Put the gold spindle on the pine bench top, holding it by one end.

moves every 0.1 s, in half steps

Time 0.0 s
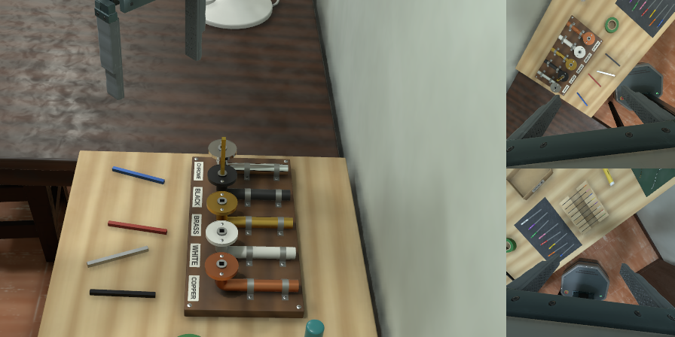C542 R439673333500600500430500429128e362625302 L478651466500600500430500429128e432596536

R497498501 L497498501
L501506507496502498500
L508516517489506495495
L519534532482512492500
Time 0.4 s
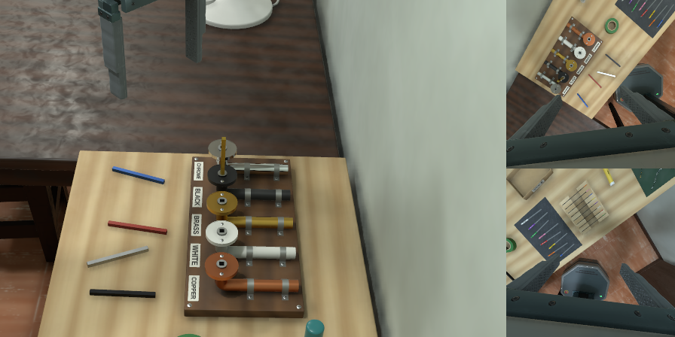C542 R439673333500600500430500429128e363625302 L479652467501600497429499430123e432598538

L530548546472518488492e488600580
L537560555467522486500e464596585
L540566559462524482488e438584582
L542568559460526481500e432584577
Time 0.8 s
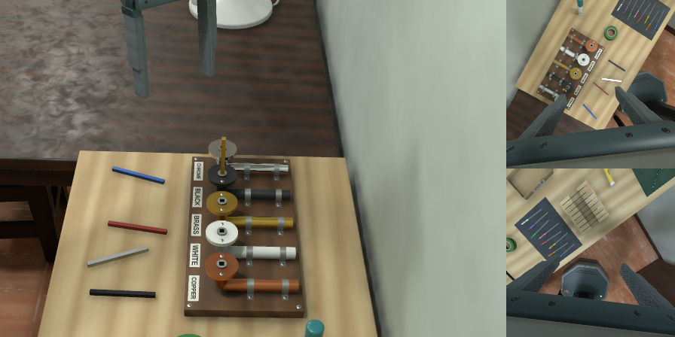C542 R439673334500600500430500429128e363625302 L485662475507598479421492439103e427613551

L540570559459526480486e436594573
L543570558459526480500
L541570557460526481484
L539568552460526481500
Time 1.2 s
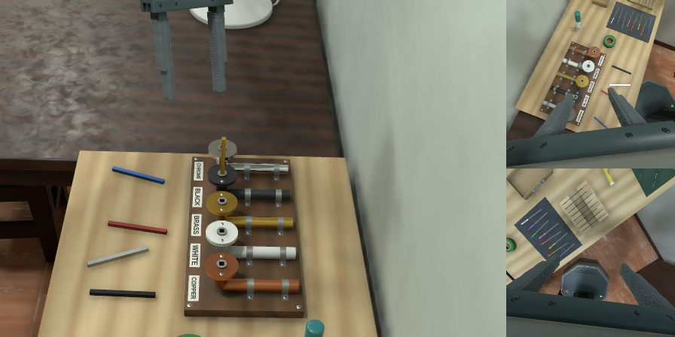C542 R439673334500600500430500429128e362625302 L492673484511589456412488453073e418628562

L535564550460526481485
R496498498 L533562545459528480500
L534560543459526480488
L531558539459526480500
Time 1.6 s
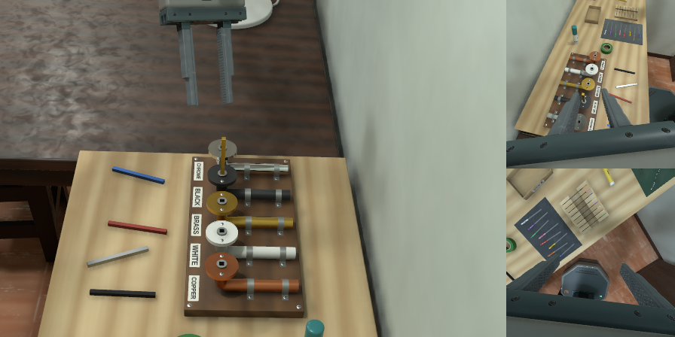C542 R439673333500600500430500429128e362625302 L497682491511576436405488470046e413643567

L531558535460526481496
L527556529460526481500
L524554521460526481500
L520550513460526481500
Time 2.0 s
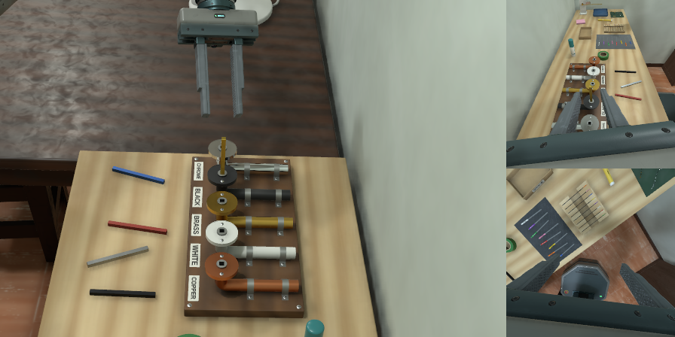C542 R439673333500600500430500429128e362625301 L501690495508561421402492484042e413657568

L517548505462524482500
L511542494468520484500
L506534485475516487500
L503524484482512490500
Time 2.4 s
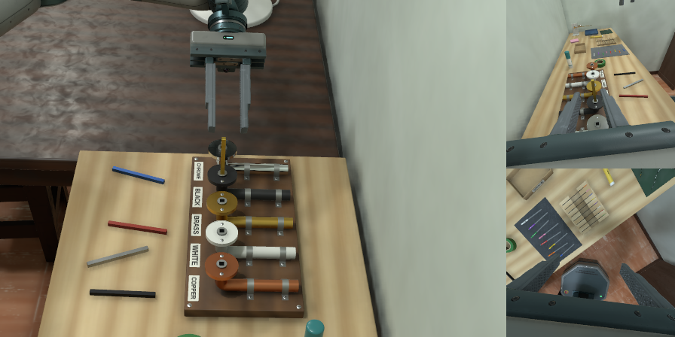C542 R439673333500600500430500429128e362625301 L504698495502543410400499497042e417667567

hold
L498504495
hold
hold
L498498499
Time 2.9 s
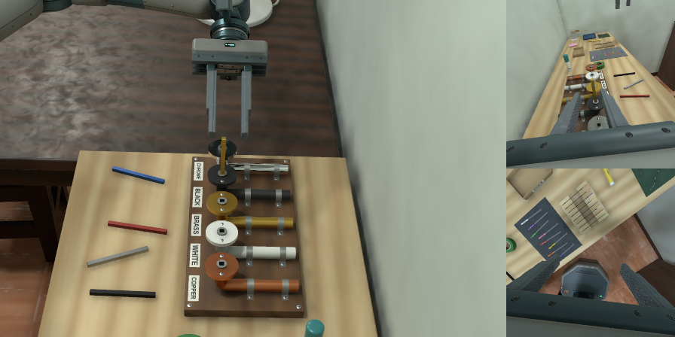C542 R439673333500600500430500429128e362625301 L504699493501541409400501499042e419670566

L498498499
hold
hold
L494496499
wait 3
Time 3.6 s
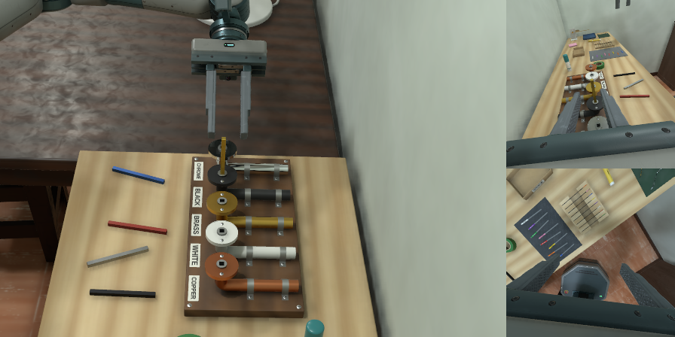C542 R439673333500600500430500429128e362625301 L504699493501541409400501499042e419670566

hold
L495496491499500502492
L491496481499500502481
L488496471
L486496466500500500495
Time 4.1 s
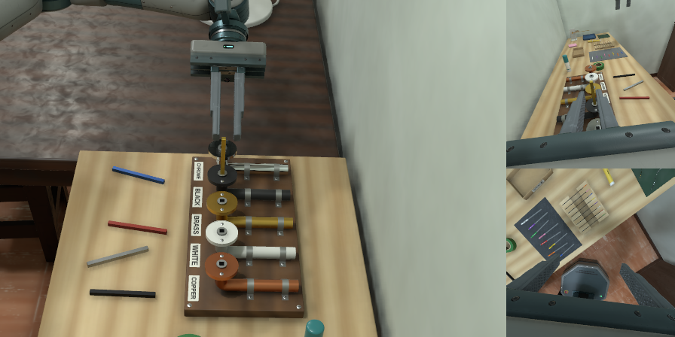C542 R439673333500600500430500429128e362625301 L503699491500540409400500499023e418670566

L490496467
L494496473
L496496483
L498498490
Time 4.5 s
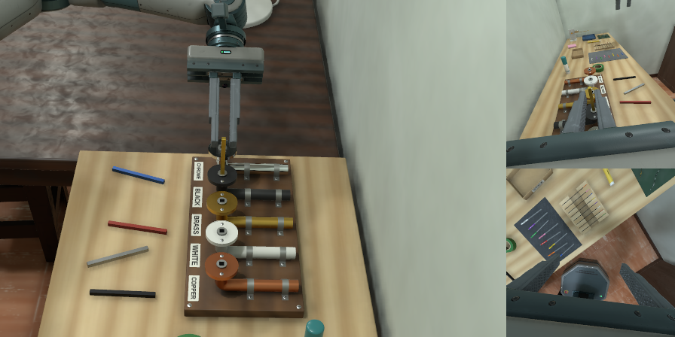C542 R439673333500600500430500429128e362625301 L502699487501540409400500499018e418670566

hold
L496498498500500500482
hold
hold
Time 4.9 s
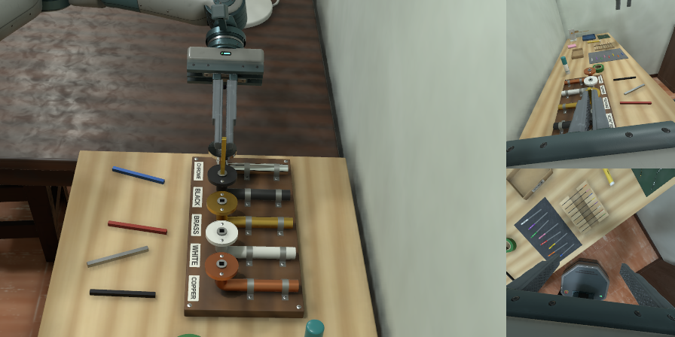C542 R439673333500600500430500429128e362625301 L502699486501540409400500499006e418670566

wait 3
L498488499
L498478499
L496464498
L496454498502500501500
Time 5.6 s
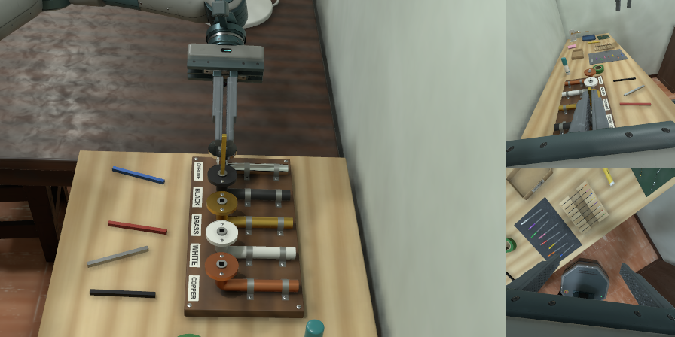C542 R439673333500600500430500429128e362625301 L502697486500541409400500499006e419669566

L496452500509496504500
L495456502518492508500
L490466502529488513500
L486474503537484516500
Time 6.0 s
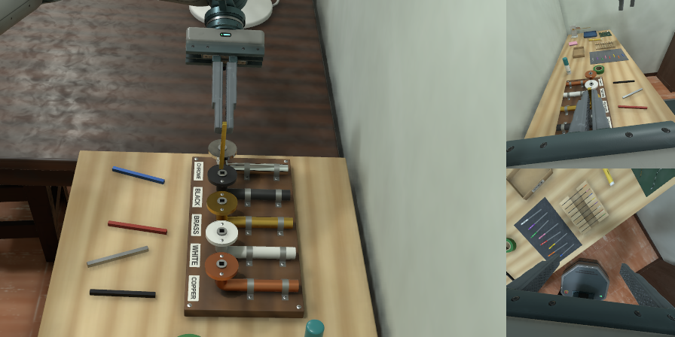C542 R439673333500600500430500429128e362625301 L502691487502548412400497496006e418664567

L480482500542482518500
L477486499544482519500
L473490497546482520500
L468496497546482520500
